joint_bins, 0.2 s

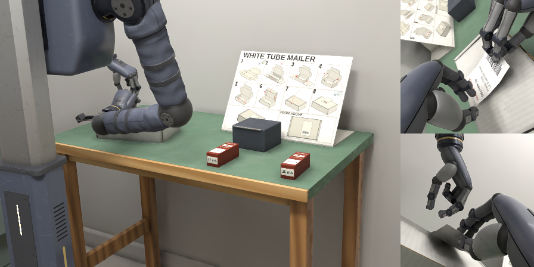R joints 20 9 -84 85 -81 -75 104, 466 79 914, 88 10 -47, 46 5 88, 0, tips 15 40 124, 24 52 125, 7 51 125, -10 42 56, -22 42 51. L joints 51 43 -64 91 85 -56 -51, 539 142 930, 14 1 -99, -12 99 -1, 14, tips 15 -32 124, 24 -61 125, 6 -61 125, -10 -40 66, -21 -39 60. Torso joints 800. Base. Camera -1080 -984 1355, 85 44 -28, 45 -89 -4

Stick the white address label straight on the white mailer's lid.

127 128 128 129 127 127 127 0 128 128 128 128 128 128 128 128 128 128 128 128 128 128 128 127 113 124 120 117 132 135 38 128 128 128 128 128 128 128 128 128 128 128 128 128 128 128 128 128 128 128
